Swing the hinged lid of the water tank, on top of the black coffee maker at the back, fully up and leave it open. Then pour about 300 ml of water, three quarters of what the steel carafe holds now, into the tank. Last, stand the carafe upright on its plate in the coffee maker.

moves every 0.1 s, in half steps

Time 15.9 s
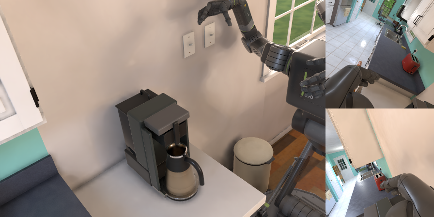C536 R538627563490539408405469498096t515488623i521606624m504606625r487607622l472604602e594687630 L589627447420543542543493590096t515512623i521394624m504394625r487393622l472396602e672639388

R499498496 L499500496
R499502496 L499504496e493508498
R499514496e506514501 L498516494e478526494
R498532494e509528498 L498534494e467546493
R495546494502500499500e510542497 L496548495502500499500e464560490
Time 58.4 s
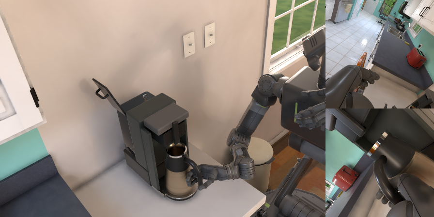C536 R503744453432501427427500568043t515518624i521577626m504576625r488576621l472578609e562773541 L589655447420543542543492590096t515512623i521394624m504394625r487393622l472396602e653671384

Ri500499499
hold
hold
R502498503
hold
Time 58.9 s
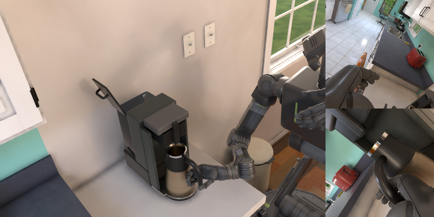C536 R503744453432501427427500568043t515518624i521576625m504576625r488576621l472578609e562773542 L589655447420543542543492590096t515512623i521394624m504394625r487393622l472396602e653671384

hold
hold
R493496498
R487494493
R485492491
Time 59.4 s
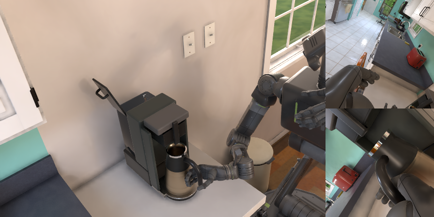C536 R502743452432501427427499568043t515518624i521576625m504576625r488576621l472578609e561773541 L589655447420543542543492590096t515512623i521394624m504394625r487393622l472396602e653671384

R489494493
hold
R497496500i499499501
hold
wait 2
Ri501488500m500489501r499489501l500486500
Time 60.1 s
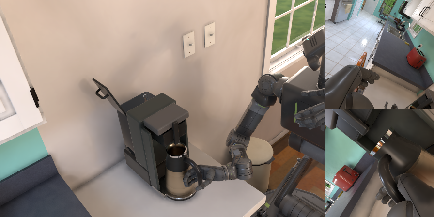C536 R500743451432501427427500568043t515518624i520576626m504576625r488576622l472578609e561773540 L588655447420543542543492590096t515512623i521394624m504394625r487393622l472396602e653671384

Ri502491501m500483494r499482495l500483499
Rm500483493r500482495l500483498
Rm501483492r501483493l504485496
Rm501485490r502485492l505486495
Rm501486490r502485491l506487494
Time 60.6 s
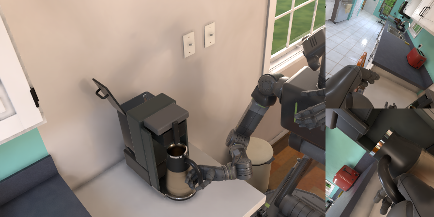C536 R500743451432501426426500568025t515518624i522568627m505549614r488549613l476551605e561773540 L588655447420543542543492590096t515512623i521394624m504394625r487393622l472396602e653671384

Rm500486489r502486490l505487493
Rm500488488r502487489l505488492
Rm500489487r502488488l505489491
Ri500499500m500490487r502489487l504490490
Ri500497500m500492486r501491487l503490490
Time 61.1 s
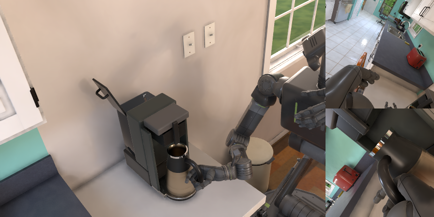C536 R500743451432501426426499568017t515518624i522567627m505532597r491531597l480535594e561773540 L588655447420543542543492590096t515512623i521394624m504394625r487393622l472396602e653671384

Ri500497500m500494488r501492486l503491489
Rm500498491r500495489l502492489
Rm500500493r500498491l502494490
Rt515518500m500501494r500500494
Rt518530494m500502494r500501495
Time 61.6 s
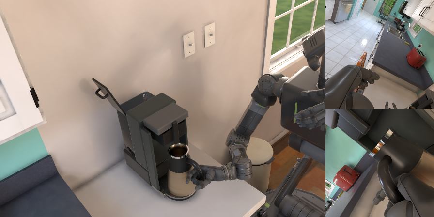C536 R500743451432501426426499568006t522525625i522564627m505528581r492524579l481524579e561773540 L588655447420543542543492590096t515512623i521394624m504394625r487393622l472396602e653671384

Rt516540483m500502495r500502495
R503498500t510540476m500502495r500502495
Rt504534471m500503495r500502495
Rt502525476m500503495r499502495
Rt500516483m500503495r499502495
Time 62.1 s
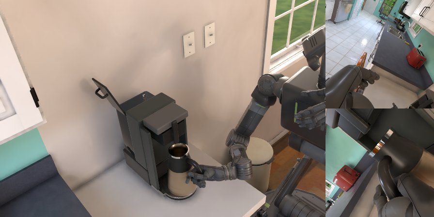C536 R500743451432501426426499568000t536576595i522565627m505532573r492527572l481523578e561773540 L588655447420543542543492590096t515512623i521394624m504394625r487393622l472396602e653671384

Rm500503496r499502495
Rm500503496r500503495
Rm500504496r500503496
Rt495506492r500503496
Rt495505493m501504497r499503496
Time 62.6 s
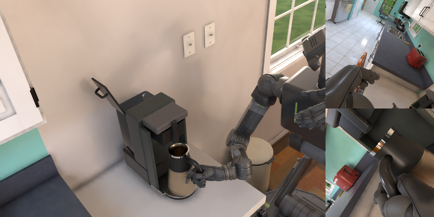C536 R500743451432501426426499568000t535580592i522566627m505536567r491531565l482524578e561773540 L588655447420543542543492590096t515512623i521394624m504394625r487393622l472396602e653671384

Rm501504497r499503496
Rt499504494m501504497r499503496
Rt499503495m500504497r500504496
R496498501t500503495m499504497
R492498499m499504497r500504497
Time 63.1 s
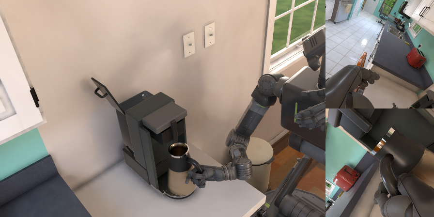C536 R500743451432501427427499568000t535580592i522566627m506538565r491534561l482524579e561772540 L588655447420543542543492590096t515512623i521394624m504394625r487393622l472396602e653671384

R489498499m498504497
R492496499r499504497
R494496499m499504497e492496499
R496494501501502502500
R497492502502504503500
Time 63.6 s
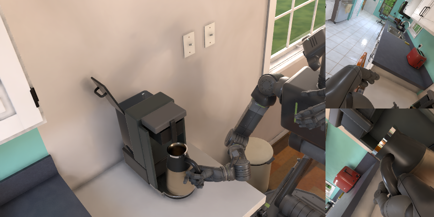C536 R498742450431500427427498569000t536580591i522566627m504539565r490535560l482524579e559772539 L589655447420543542543492590096t515512623i521394624m504394625r487393622l472396602e653671384

R495490504504504505500
R497486502506504505500
R497484502506504505500m501501499r500503498
R498484504508504507500m502502499r500504498
R498484504509504505500m503503498
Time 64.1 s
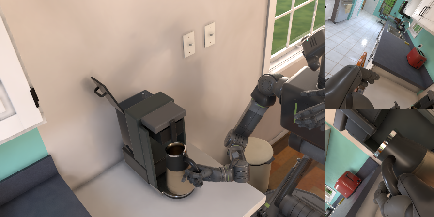C536 R497741451429498430430493571000t536580591i522567627m506539565r491535560l482523578e558771538 L588655447420543542543492590096t515512623i521394624m504394625r487393622l472396602e653670384

R498482504511506507500m502504497r499505499l501499497
R497482502512506509500t500503495m501504497r499505500l500498496
R498484501512504509500m499504497
R498486501513504507500m497504498r499505500
R498482501515504506500
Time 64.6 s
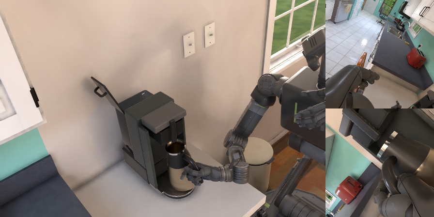C536 R496738451426496433433488574000t537581590i522568627m506540565r490536562l482522574e558771537 L588655447420543542543492590096t515512623i521394624m504394625r487393622l472396602e653670384

R498486501516502505500
R501490502
Rm501499498r500500495
Rm502498497r500500492
Rm503498495r500501491
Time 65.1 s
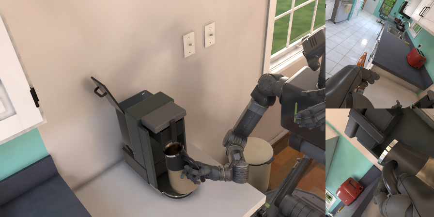C536 R496737452426497433434483574000t537581590i522566627m506539565r490537562l482521574e557770537 L588655447420543542543492590096t515512623i521394624m504394625r487393622l472396602e653670384

Rm503499494r500501491
R502496499506500501500t495503494m502501493r500501491
R503494498505498504500t496503495m500503494
R506490495503496508500t496502496m498503495r500501491
R511488494503494510500t497504496m497503501r500502497
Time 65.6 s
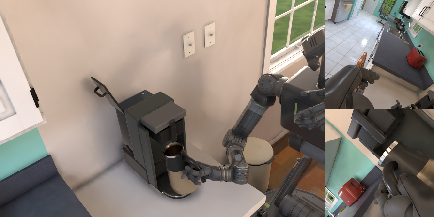C536 R496736451426495433434481573000t535580590i521566627m506539564r491536561l481521574e556770537 L588655447420543542543492590096t515512623i521394624m504394625r487393622l472396602e653671384

R517486489504492515500t496504494m497504501r499503496
R523488484505492516500t496503494m498505501e492496506
R533492477505492516500t496503495m499504499e496496498
R539494472506492518500t496502495m501501498r499503495e501498492
R547492469508496517500m503497497r499502494e507502482
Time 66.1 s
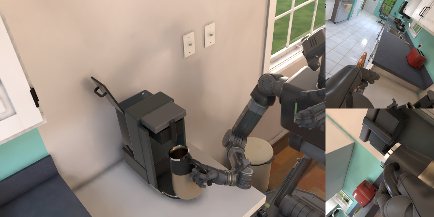C536 R504735445432485428433472569000t534580590i520566627m504544565r490537561l481521574e556770537 L588655447420543542543492590096t515512623i521394624m504394625r487393622l472396602e653670384

R550488469509500511500e511502471
R545484473508502507500t501504497m501497499r500501497e513502467
R537484479508504504500t496506492m500497499r501503496e512500470
R523488487t496507490m499496499r501503495e507500479
Rm499497498e500498490
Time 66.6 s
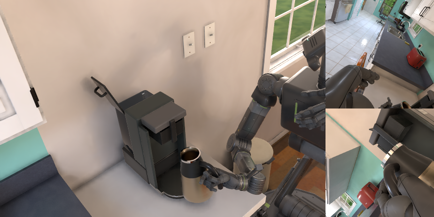C536 R512733440431484430436470570000t533580589i520566627m505538564r490537561l482521574e560771530 L588655446420543542543492590096t515512623i521394624m504394625r487393622l472396602e653670384

Rm499499498r501503494
Rt496506491m499502498r501502493
Rt496505491m500504498r501502492
R502492503508500504500
R506486505508502504500
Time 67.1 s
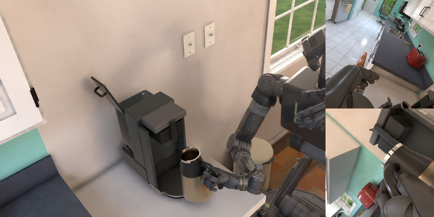C536 R512733440431483430436469570000t533581589i520566627m505541564r491537560l482521574e560771530 L588655447420543542543492590096t515512623i521394624m504394625r487393622l472396602e653670384

R509476508509504505500
R514464512509508508500
R519450518511512511500
R524438522511514514500e495494486
R526428528511516514500e492492483
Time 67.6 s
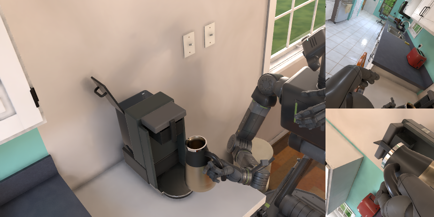C536 R516723444426480436445464575000t533581589i520566627m505541564r491537560l482521574e560771528 L588655447420543542543492590096t515512623i521394624m504394625r487393622l472396602e653670384

R526420530510518510500e493490478
R524414534508520507500e494488472
R523408536505520504500e496486465
R521406540504520502500e495482458
R516402541500520497500e496478450
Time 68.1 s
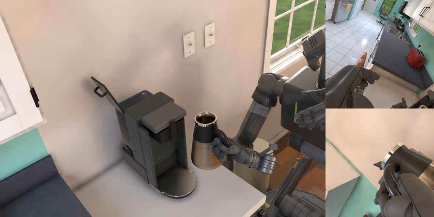C536 R521702454417477449459463583000t533581589i520566627m505541564r491537560l482521574e560768521 L588655447420543542543492590096t515512623i521394624m504394625r487393622l472396602e653670384

R510402543499518496500e493472442
R506400541498518494500e491466439
R501402540498516494500e478454439
R498400540495514494500e456434443
R493400543495514494500e442422451
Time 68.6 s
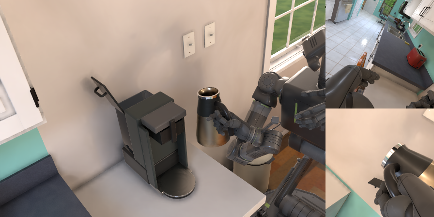C536 R522681463410478462469472591000t533581589i520566627m505541564r491537560l482521574e556759506 L588655446420543542543492590096t515512623i521394624m504394625r487393622l472396602e653671384

R490400546495512494500e441412457
R487402545494510492500e447412460
R484402548494510492500e453412463
R480404546494508492500e455408471
R475404547492506493500e462410477
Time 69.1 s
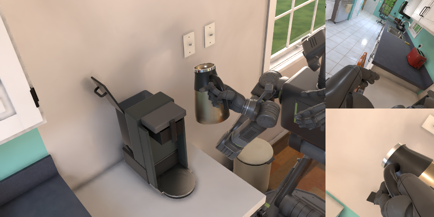C536 R517657474406480473476484596000t533581589i520566627m505541564r491537560l482521574e544738496 L588655446420543542543492590096t515512623i521394624m504394625r487393622l472396602e653670384

R470408549491504492500e470412478
R462412549490502490500e478418479
R455414547487500490500e481418482
R447420543484498489500e478416492
R439428539483496488500e476418501
